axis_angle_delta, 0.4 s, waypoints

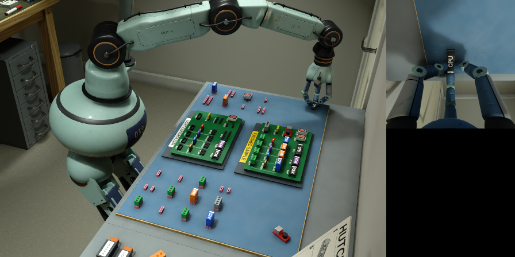R 616 280 887, -1 -1 -100, -87 49 0, 14, tips 0 -15 146, 13 8 147, -13 7 146. Base. Camera 677 -1129 1684, -29 78 -56, 94 35 1

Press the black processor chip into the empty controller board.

position: -2.6 -3.4 3.9; gripper: 0.0; thumb: 0.0 0.6 -0.3; index: -0.9 -0.7 -0.5; middle: 0.9 -0.5 -0.4
base: 0.0 0.0 0.0
